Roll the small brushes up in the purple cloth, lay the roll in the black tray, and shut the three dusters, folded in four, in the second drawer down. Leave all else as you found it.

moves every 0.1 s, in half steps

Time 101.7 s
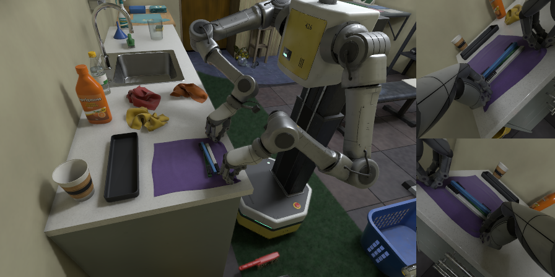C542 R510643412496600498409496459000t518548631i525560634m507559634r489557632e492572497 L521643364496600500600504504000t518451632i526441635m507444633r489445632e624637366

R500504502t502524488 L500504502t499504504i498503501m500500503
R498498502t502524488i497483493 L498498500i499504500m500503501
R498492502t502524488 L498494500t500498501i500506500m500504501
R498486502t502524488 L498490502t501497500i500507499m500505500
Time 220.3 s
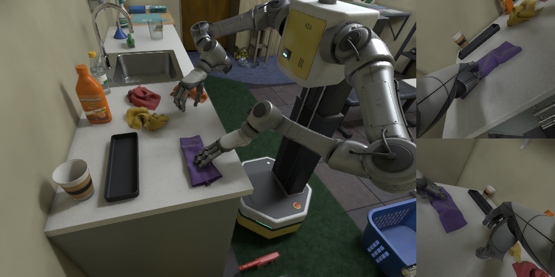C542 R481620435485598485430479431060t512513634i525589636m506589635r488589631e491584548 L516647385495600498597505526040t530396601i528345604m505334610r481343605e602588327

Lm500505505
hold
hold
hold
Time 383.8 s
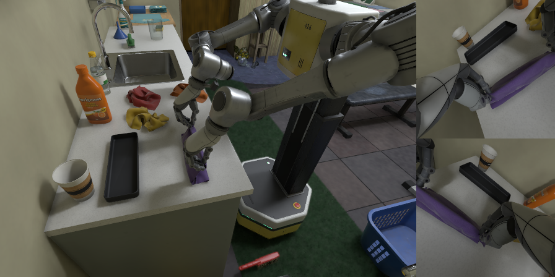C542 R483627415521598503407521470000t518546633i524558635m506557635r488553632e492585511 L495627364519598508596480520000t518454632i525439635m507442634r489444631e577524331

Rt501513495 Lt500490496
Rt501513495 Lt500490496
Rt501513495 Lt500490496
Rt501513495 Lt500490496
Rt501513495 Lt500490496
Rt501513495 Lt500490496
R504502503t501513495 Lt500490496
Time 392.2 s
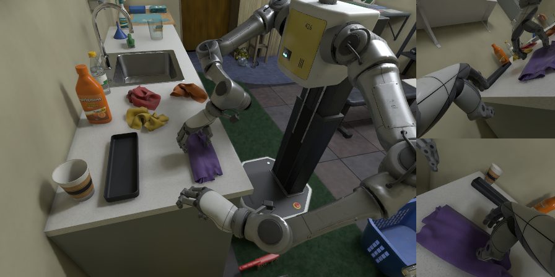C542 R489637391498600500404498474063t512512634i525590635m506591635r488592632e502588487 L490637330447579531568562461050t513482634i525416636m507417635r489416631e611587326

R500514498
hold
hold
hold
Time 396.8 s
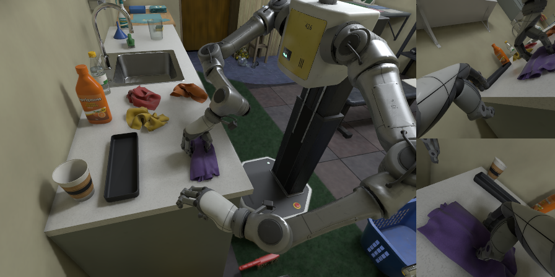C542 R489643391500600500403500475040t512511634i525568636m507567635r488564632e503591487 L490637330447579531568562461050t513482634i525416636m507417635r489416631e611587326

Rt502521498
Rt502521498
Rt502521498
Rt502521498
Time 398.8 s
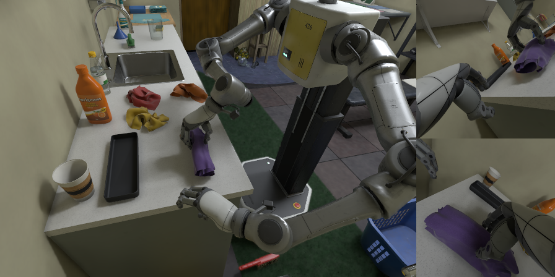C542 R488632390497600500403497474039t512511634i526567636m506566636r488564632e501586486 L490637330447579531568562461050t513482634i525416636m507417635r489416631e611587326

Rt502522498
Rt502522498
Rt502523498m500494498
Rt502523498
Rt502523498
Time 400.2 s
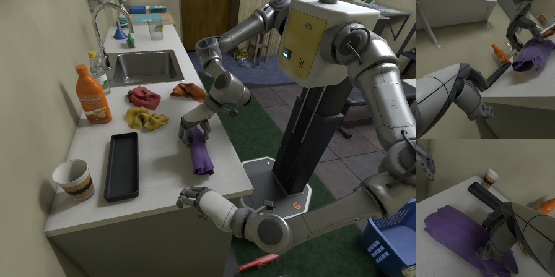C542 R486630391495600499404495474039t512511635i526567636m507566636r488564632e500585487 L490637329447579531568562461050t513482634i525416636m507417635r489416631e611587326

R470474508497500506500t502523497
R464478509499500506500t502523497m499493498
R459484510499500506500t502523497
R457488512498500508500t502523497
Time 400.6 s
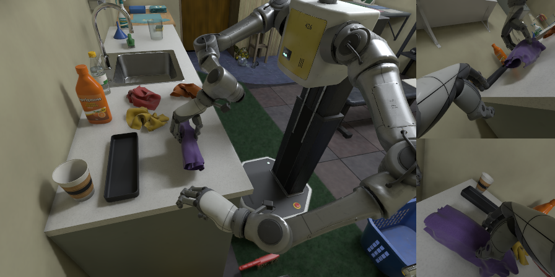C542 R478626392491600497404491474039t512511635i526567636m506566637r488564632e498582489 L490637330447579531568562461050t513482634i525416636m507417635r489416631e611587326

R457490512497500506500t502523497m500493497e488482510
R463492511497500504500t502523497
R474494507497500504500t502523497
R487496506t502523497
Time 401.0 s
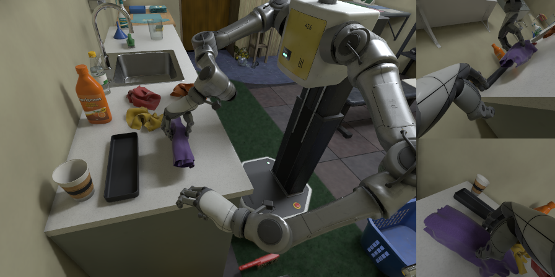C542 R471624393488599496404488474039t512511635i526567636m507566636r488564632e496580492 L490637330447579531568562461050t513482634i525416636m507417635r489416631e611587326

Rt502523497
Rt502523497
Rt502523497
Rt502523497
Rt502523497
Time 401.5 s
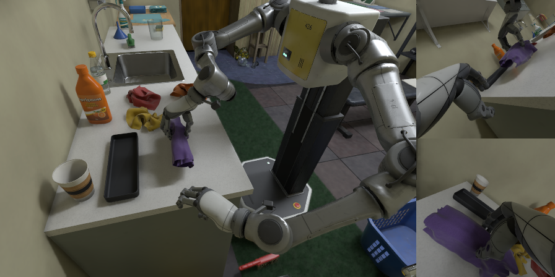C542 R471624393488599496404488474039t512511634i526567636m507566636r488564632e496580492 L490637329447579531568562461050t513482634i525416636m507417635r489416631e611587326

Rt502523497 B506501500
R502500502t502523497 B518504500
Rt502523497 B530507500
Rt502523497 B537509501
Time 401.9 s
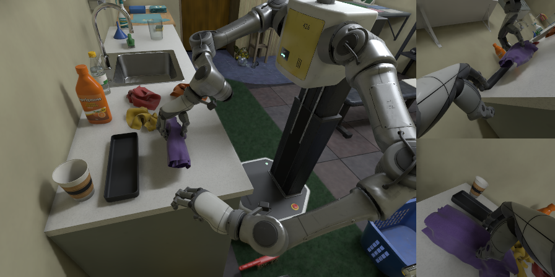C542 R466623391488599496404487474039t512511634i526567636m507566636r488564632e490580489 L485636327446579531568562461050t513482634i525416636m507417635r489416631e605587323

Rt502523497 B539509501
Rt502523497 B536508500
Rt502523497 B526506499
Rt502523497 B513503500
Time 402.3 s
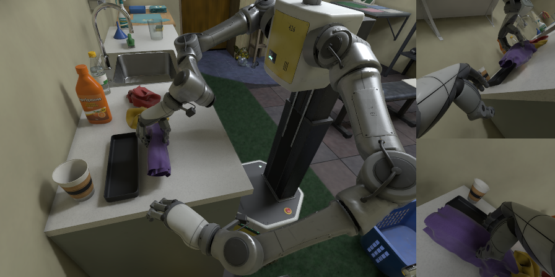C542 R451625383489599496404488474039t512511634i526567636m507566636r488564632e478580481 L471637319447579531568561461050t513482634i525416636m507417635r489416631e592588316

Rt502523497
R512490511500500502500t502523497
Rt502523497
Rt502523497
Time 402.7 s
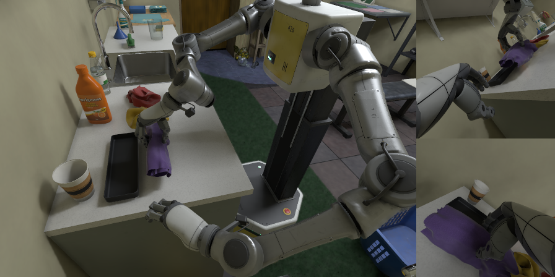C542 R452623383488599496404487474039t512511634i526567636m507566636r488564632e477580481 L472636319446579531568562461050t513482634i525416636m507417635r489416631e593587315

R494506499t502523497
Rt502523497
Rt502523497
Rt502523497
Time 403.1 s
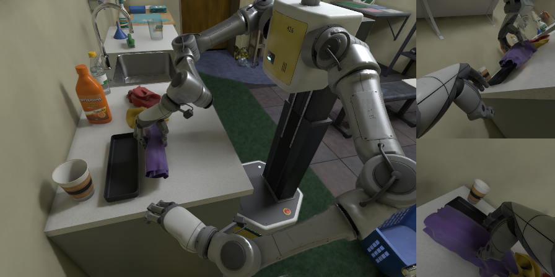C542 R451624382488599497404488474039t512511634i526567636m507566636r488564632e477580481 L471637318447579531568562461050t513482634i525416636m507417635r489416631e592587315

Rt502523497
Rt502523497
Rt502523497
Rt502523497
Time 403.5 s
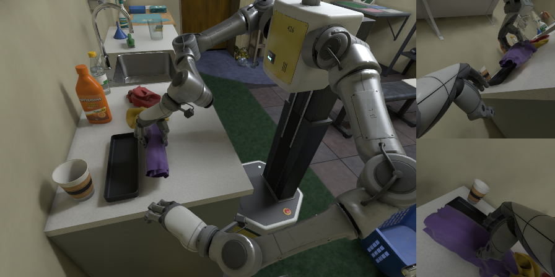C542 R451624382488599497404488474039t512511634i526567636m507566636r488564632e477580481 L471637319447579531568562461050t513482634i525416636m507417635r489416631e592587315

Rt502523497
Rt502523497
Rt502523497
Rt502523497
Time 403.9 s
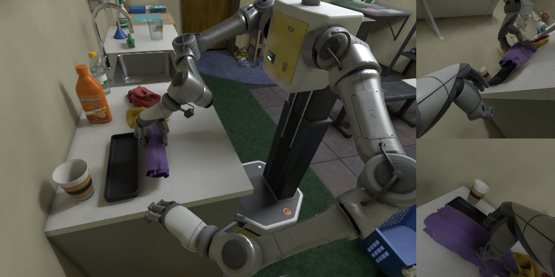C542 R451624382488599497404488474039t512511634i526567636m507566636r488564632e477580481 L471637319447579531568562461050t513482634i525416636m507417635r489416631e592587315

R500500502t502523497
R492498500t502523497
R480496498500500502500t502523497
R468496496t502523497
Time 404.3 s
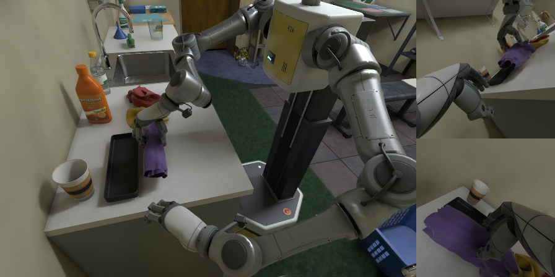C542 R449624382488599497404487474039t512511634i526567636m507566636r488564632e477580481 L471637319447579531568562461050t513482634i525416636m507417635r489416631e592587315

R460496494499500504500t502523497
R459494492t502523497
R459494492497500504500t502523497
R459494492497500504500t502523497
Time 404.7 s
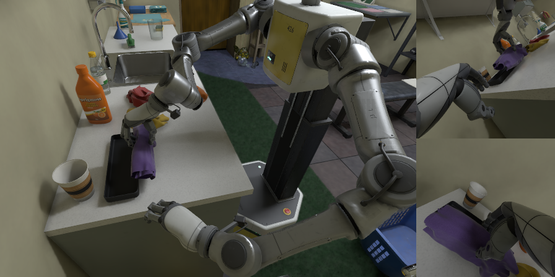C542 R440623380486599496404486474039t512511634i526567636m507566636r488564632e477578479 L471637319447579531568562461050t513482634i525416636m507417635r489416631e592587315

R456496494497500506500t502523497e501482482
R456496494t502523497
R456496494499500504500t502523497
R458500494499500504500t502523497
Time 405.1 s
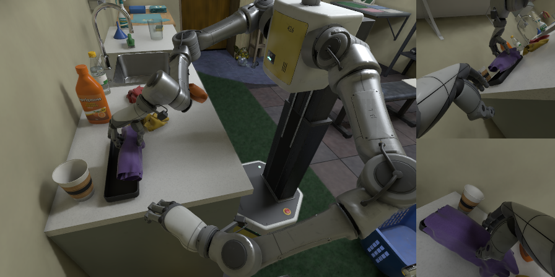C542 R431622377484599496405483475039t512511634i526567636m507566636r488564632e478575476 L471637319447579531568562461050t513482634i525416636m507417635r489416631e592587315

R459502492t502523497
R459504492497500506500t502523497
R460506494t502523497
R464512495497500504500t502523497
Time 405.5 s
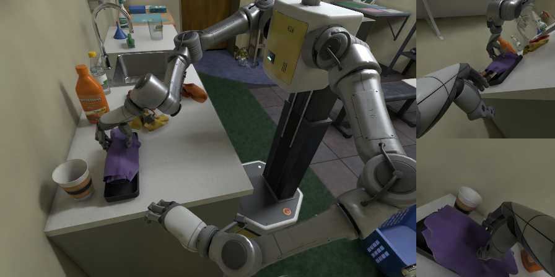C542 R421623375481598495405481475039t512511634i526567636m507566636r488564632e480575471 L471637319447579531568562461050t513482634i525416636m507417635r489416631e592587315

R466518495497500504500t502523497
R474526495t502523497
R484530497t502523497
R494528501t502523497
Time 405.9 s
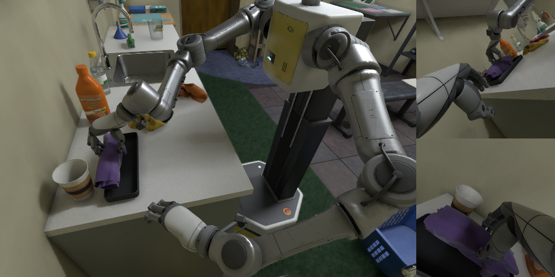C542 R415628373481598495405480475039t512511634i526567636m507566636r488564632e484577466 L471637319447579531568562461050t513482634i525416636m507417635r489416631e592587315

R499522504t502523497
Rt502523497
Rt502523497
R504500503t502523497
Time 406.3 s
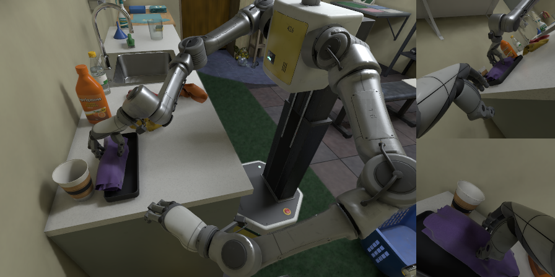C542 R415631374480598494405479475039t512511634i526567636m507566636r488564632e485578466 L471637319447579531568562461050t513482634i525416636m507417635r489416631e592587315

Rt502523497
Rt502523497
R505502505t502523497
R507506505500500498500t502523497
R511508506503500496500t502523497
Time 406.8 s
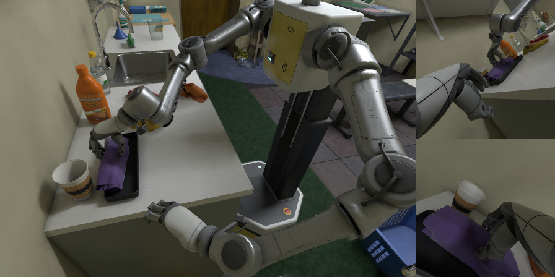C542 R415631374481598495405480475039t512511634i526567636m507566636r488564632e485579466 L471637319447579531568562461050t513482634i525416636m507417635r489416631e592587315

R513510507503500496500t502523497
R513512507501500496500t502523497
R513512509501502496500t502523497
R513512507501502496500t502523497e503494493
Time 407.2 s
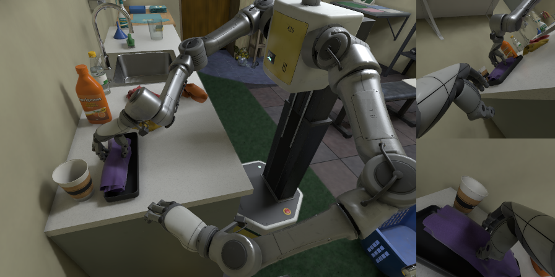C542 R417634374483599496405483475039t512511634i526567636m507566636r488564632e485580466 L471637319447579531568562461050t513482634i525416636m507417635r489416631e592587315

R513510505501500494500t502523497
R513510507t502523497
R513512507501500494500t502523497
R511512506501500494500t502523497
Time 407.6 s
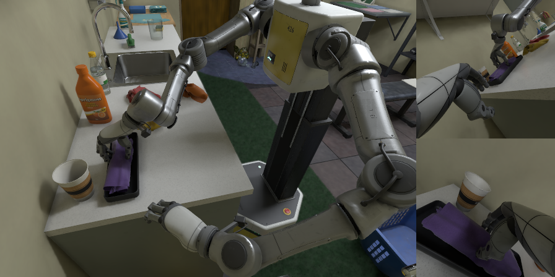C542 R420636375487599497404486475039t512511634i526567636m507566636r488564632e485580467 L471637319447579531568562461050t513482634i525416636m507417635r489416631e592587315

R511510506501500494500t502523497
R511512506501500494500t502523497
R509512506501500494500t502523497
R507512503501500494500t502523497
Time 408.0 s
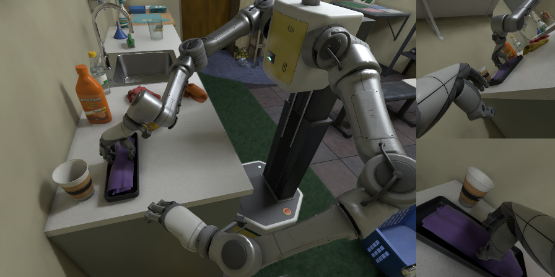C542 R422639376491600498404491475039t512511634i526567636m507566636r488564632e485581467 L471637319447579531568562461050t513482634i525416636m507417635r489416631e592587315

R506508503t502523497
R504504503500500498500t502523497
Rt502523497
Rt502523498
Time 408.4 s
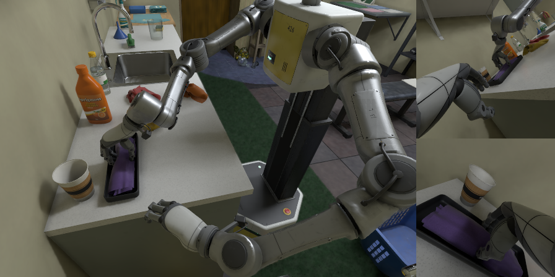C542 R422640375493600499404493475039t512511634i526566636m507566636r488564632e486581466 L471637319446579531568562461050t513482634i525416636m507417635r489416631e592587315

Rt502523498
R503504505t502523498m500494498
R505502507t502520498i498496498m500500498r500503499
R509500508500500502500t503517499i499504499m500505499r500508500
R509500508t502512499i499511499m500508499r501513500
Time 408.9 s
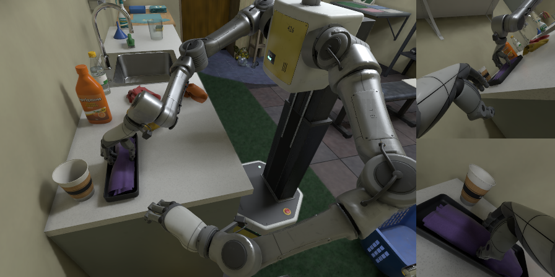C542 R423640376492600498404492475040t513514634i525570636m507570636r488568632e485581467 L471637319447579531568562461050t513482634i525416636m507417635r489416631e592587315

R511498508t501506499i499513499m500514499r501516499
R511498506498500500500i499512499m499513499
R509498506i500507500m499510499
Rt500499500i500501500m500502500
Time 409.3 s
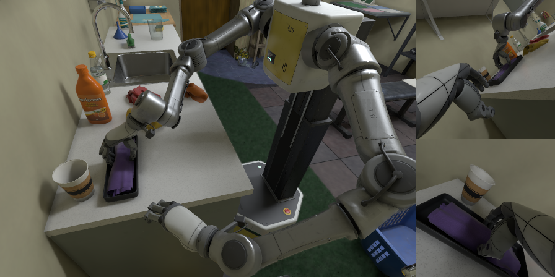C542 R425639376492600498404492475048t514520634i524585635m506585635r489583631e484582469 L471637319447579531568562461050t513482634i525416636m507417635r489416631e592587315

Ri500498500m500498500
R504500503i500498500
Rm500498500
hold
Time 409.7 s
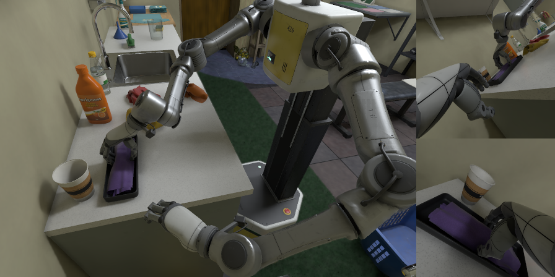C542 R425639376492600498404492475047t514520634i525583635m506583635r489584631e484582469 L471637319447579531568562461050t513482634i525416636m507417635r489416631e592587315

hold
hold
R502494502t499496500i500503500m500503500r500503501
R504488503500498502500t499494500i500505500m500505500r500505501
R504482503
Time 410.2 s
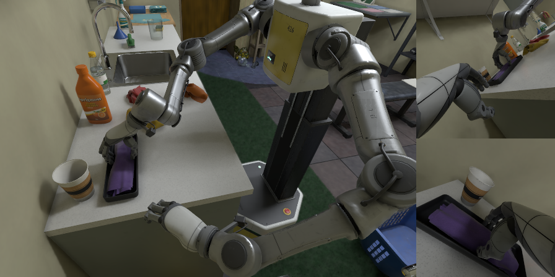C542 R425638376491600498404491474055t513515634i525586635m506586635r489587632e483581470 L471637319447579531568562461050t513482634i525416636m507417635r489416631e592587315

R504478503
R503474505
R503474505
R503474505
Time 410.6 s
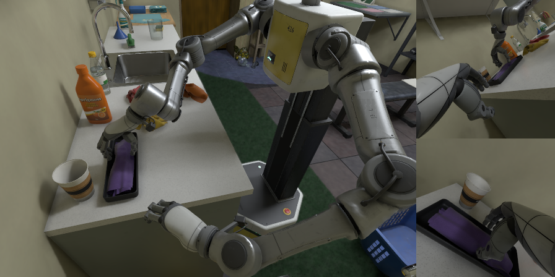C542 R425633377491600498404491474058t513514634i525588635m506588635r489588632e482579471 L471637319447579531568562461050t513482634i525416636m507417635r489416631e592587315

R505476505
R506478509
R508480512e491482506
R509480516
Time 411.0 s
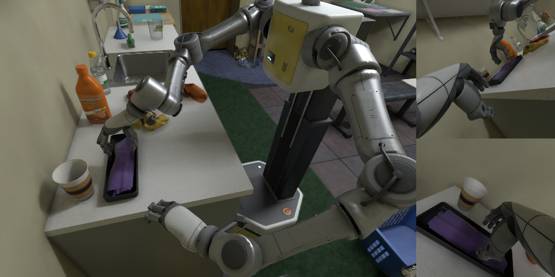C542 R426628378491600497404491474058t513514634i525588635m506588635r489588632e480577473 L471637319447579531568562461050t513482634i525416636m507417635r489416631e592587315

R511482518500498500500
R513484519
R513484519500498502500
R515484519
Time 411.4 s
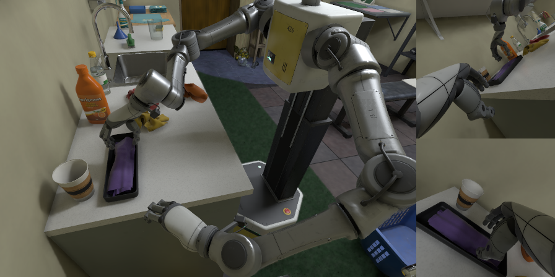C542 R428624381490599497404489473058t513514634i525588635m506588635r489588632e477576478 L471637319447579531568562461050t513482634i525416636m507417635r489416631e592587315

R515486519500498500500
R513486519
R511484518500498500500
R511486516
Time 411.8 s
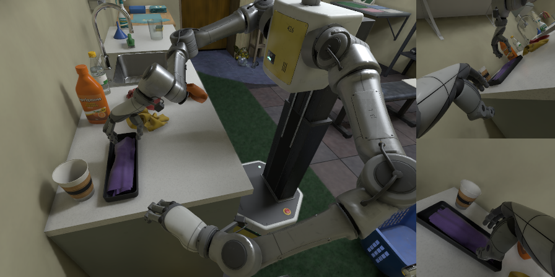C542 R431621385490599497405489472058t513514634i525588635m506588635r489588632e475575483 L471637319447579531568562461050t513482634i525416636m507417635r489416631e592587315

R508492514500498500500
R505496507
hold
hold
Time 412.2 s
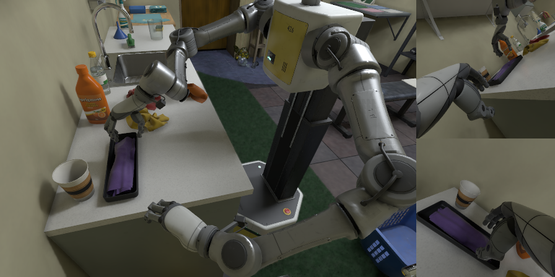C542 R431620386490599497405489471058t513514634i525588635m506588635r489588632e474575484 L471637319447579531568562461050t513482634i525416636m507417635r489416631e592587315

hold
R504496519500498500500 L497488514498498498500
R507492538500496500500 L493474525495498493500
R508486563500494500500e479492557 L488456539494496489500
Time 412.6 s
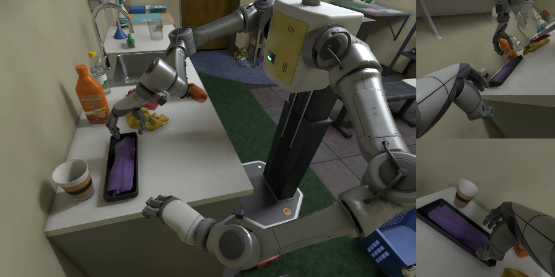C542 R432619390490599497406489469058t513514634i525588635m506588635r489588632e472575488 L470633321449581529571559460050t513482634i525416636m507417635r489416631e592585314

R512482576500494500500e477490575 L485446548492494486500
R510482583502492500500e479488579 L483446556492494486500
R508486583502492498500e484492581 L485454558492494486500
R506490583500492498500e488494581 L486466560492494486500
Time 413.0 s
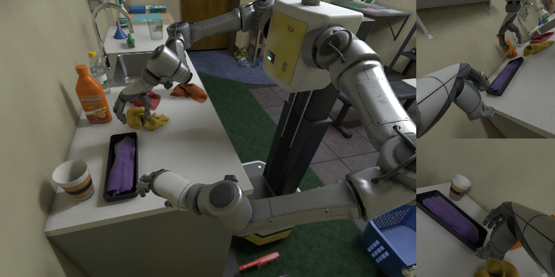C542 R434615407489599496407489464058t513514634i525588635m506588635r489588632e468574506 L466623332456587522578549461050t513482634i525416636m507417635r489416631e591572311

R506494583500492498500e492492584 L485474564494492487500
R504496584502490498500 L487480567494492487500
R502496586503490496500 L489482569494492489500
R502496586501492496500 L489484569494492489500
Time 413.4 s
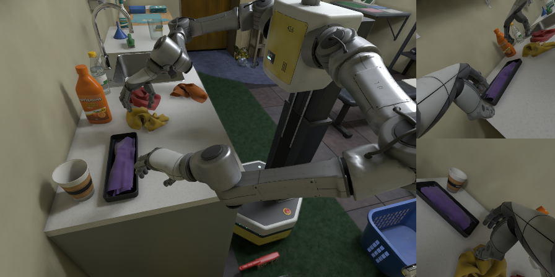C542 R434614424490599496410490458058t513514634i525588635m506588635r489588632e467574524 L464620346464592516585540465050t513482634i525416636m507417635r489416631e584559310

R502496586500492498500 L487486569494492487500
R504498586500490498500e512482588 L487486569494492487500
R502498586500490498500 L487486569494492487500
R502498586500492498500 L488488571494492487500
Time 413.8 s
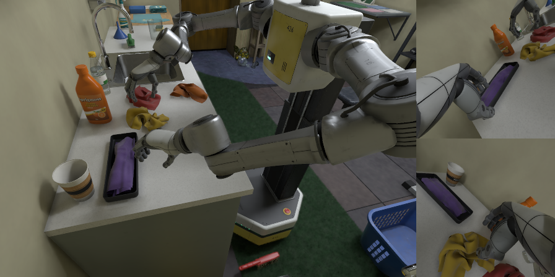C542 R434613441491600496413490452058t513514634i525588635m506588635r489588632e470571543 L461617360471595511590530469050t513482634i525416636m507417635r489416631e571543313

R500498584500492498500t500503500i500498500m500499500r500498500 L488488571494492487500t500498500i500503500m500502500r500502500
R499500581500492498500t501506500i500495500m500495500r500495500 L486492573494492487500t501494500i500506500m500505500r500505500
R497502579500490498500t501509500i500492500m500492500r500491500 L484498574494492489500m500505500
R495504577502490500500t501504500i500495500m500494500r499495499e529474569 L480502580496492489500t501495500i500505500m500505500r500505500
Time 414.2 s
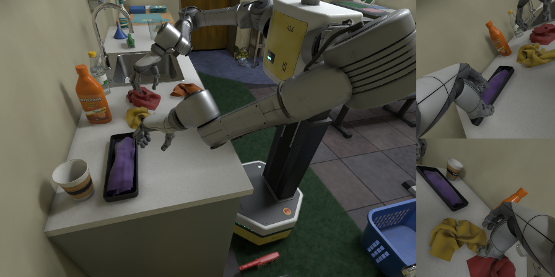C542 R434613458492600495416491446045t514520634i525582635m506581635r489582632e476569560 L457616374479598506594522474039t514477634i524422636m507421635r489421631e555528321

R494506574500490500500t500503500i500495500m500496500r499494499e530470565 L480506582496492489500t500496499i500504499m500502499e413450562
R494506572500490500500t500502500i500496500m500496500 L480506582496492489500t500499500i500501500m500501500r500501500e413452569
R496508575500490498500t500503500r500497500 L480506582496492491500e419460572
R496506575500490500500t500503500 L480504582498494491500e425474569
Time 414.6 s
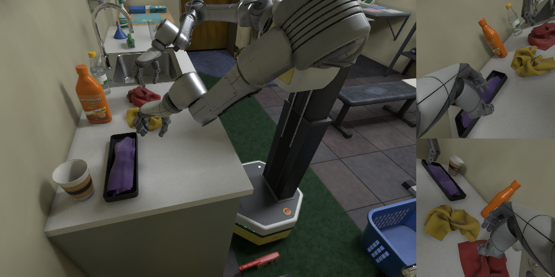C542 R432614473493600495420491440038t514523634i525577635m506577635r488577631e483563574 L453617391486599503597514479036t514475634i525423636m507423635r489423631e538520333

R495506570500492500500t500503500i500498500 L480506580498494491500e435488561
R495502556500494500500t500499500i500499500 L485504564497494493500e450498547
R498504540500494498500t500501500 L491506547497496495500e465498536
R500502520t500505499i500497499m500498500 L495504524498498498500
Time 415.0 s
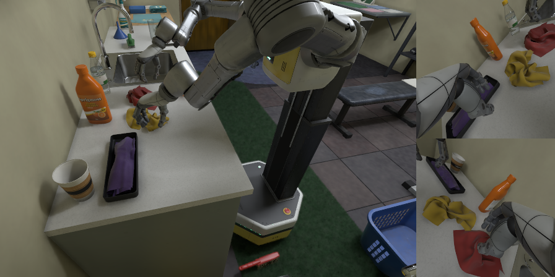C542 R431615484493600495424491436036t514524634i525576635m506577635r488577631e490559583 L450618404492600501598508482036t514476634i525423636m507423635r489422631e528519343

Rt500501500i501500500m500501500
Ri500501500m500501500
hold
hold
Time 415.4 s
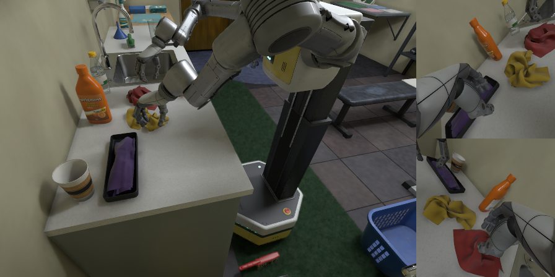C542 R431615484493600495424492436035t514525634i525576635m506577635r488577631e491558584 L450618404492600501598509482036t514476634i525423636m507423635r489422631e526518344

hold
hold
R503500496 L505502497
hold
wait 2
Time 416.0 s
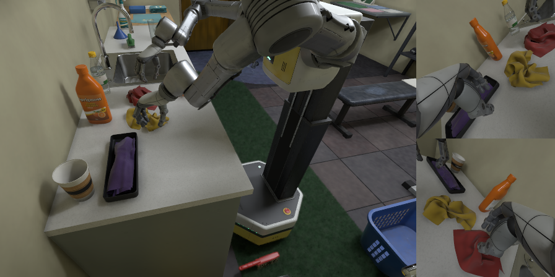C542 R431615484493600495424492436035t514525634i525576635m506577635r488577631e491558584 L450618403491600501598509482036t514476634i525423636m507423635r489422631e527519344

hold
R498502508500494500500 L497502516500504500500
R493504517500488500500 L494502533500512500500
R484506530500482500500 L487504555500520500500
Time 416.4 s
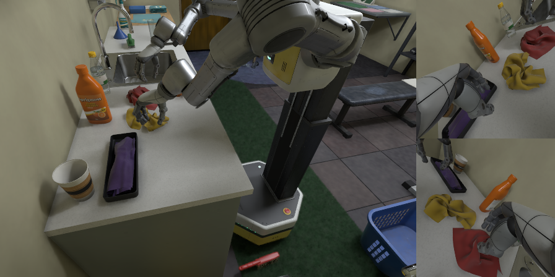C542 R430615486494600495427492432035t514525634i525576635m506577635r488577631e492557585 L449618408492600501597508477036t514476634i525423636m507423635r489422631e525519346

R481508537502476500500 L483504568500524498500
R478506542502472500500 L481506576500526498500e461496552
R478506542500472498500 L481504578500528500500e460496558
R478504542500474498500 L481504576500528500500
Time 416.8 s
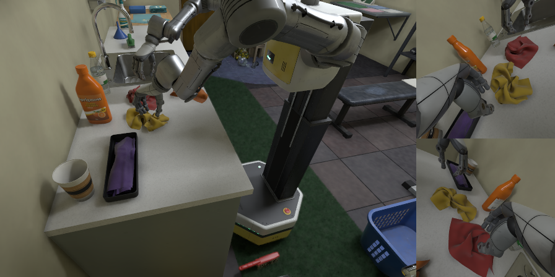C542 R424617495496600494442493419035t514525634i525576635m506577635r488577631e494551587 L444619424494600502591507458036t514476634i525423636m507423635r489422631e517519356

R478504541502474500500 L483504576500528500500
R478506541502472500500 L484506574500528500500
R476506538502472500500 L482506574500528500500
R478506539502472498500 L481506576500528498500
